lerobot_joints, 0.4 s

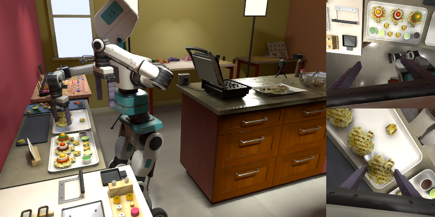R joints 82 21 -83 90 -93 99 39, 447 -72 57, -9 -5 -99, -51 86 0, 89. L joints 127 72 -91 115 -63 115 -131, 330 339 277, 0 0 -100, 0 -100 0, 128. Torso joints 366. Base. Camera 749 1414 648, -54 -77 -34, -82 57 0
{"right_j1.pos": 82.4, "right_j2.pos": 20.6, "right_j3.pos": -82.9, "right_j4.pos": 90.5, "right_j5.pos": -93.3, "right_j6.pos": 99.0, "right_j7.pos": 38.9, "right_grip.pos": 70, "left_j1.pos": 127.0, "left_j2.pos": 72.0, "left_j3.pos": -90.9, "left_j4.pos": 115.1, "left_j5.pos": -63.3, "left_j6.pos": 115.3, "left_j7.pos": -130.8, "left_grip.pos": 100, "t1.pos": 365.8, "forward.pos": 0.0, "left.pos": 0.0, "turn_left.pos": 0.0}

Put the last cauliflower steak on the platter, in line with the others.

{"right_j1.pos": 81.2, "right_j2.pos": 20.3, "right_j3.pos": -83.4, "right_j4.pos": 89.7, "right_j5.pos": -93.9, "right_j6.pos": 98.2, "right_j7.pos": 41.5, "right_grip.pos": 69, "left_j1.pos": 127.0, "left_j2.pos": 72.0, "left_j3.pos": -90.9, "left_j4.pos": 115.0, "left_j5.pos": -63.3, "left_j6.pos": 115.3, "left_j7.pos": -130.9, "left_grip.pos": 100, "t1.pos": 365.8, "forward.pos": -0.1, "left.pos": 0.0, "turn_left.pos": 0.0}
